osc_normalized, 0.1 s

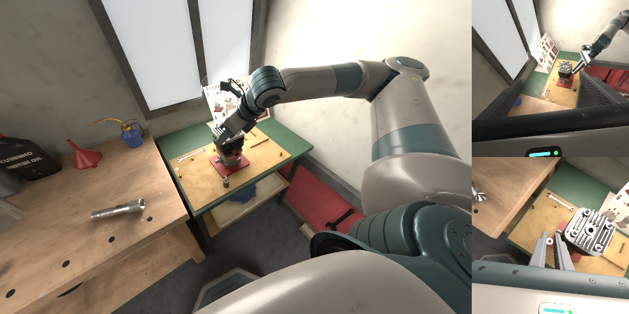R 542 -166 269, 45 31 -84, 56 -83 0, 15. L 488 203 650, 47 -71 -53, -84 -55 -1, 128. Base. Head -24 47. Camera 128 -32 641, 62 -28 -73, -41 -91 0

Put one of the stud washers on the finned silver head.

[0.095, 0.018, 0.020, 0.042, -0.078, -0.040, 0.81, -0.001, 0.003, 0.000, 0.000, 0.000, 0.000, -1.00, 0.000, 0.000, 0.000, 0.000, 0.000]
